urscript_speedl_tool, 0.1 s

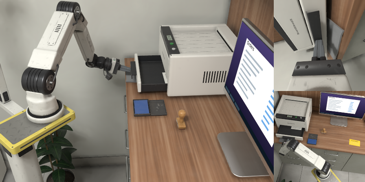R -46 753 1327, 95 31 6, -31 95 -2, 0. Camera 811, 0 55 83, 100 0 0

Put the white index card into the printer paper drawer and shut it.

speedl(in_tool([0.000, -0.064, 0.194, 0.00, 0.00, 0.00]), a=5)
rq_move(253)
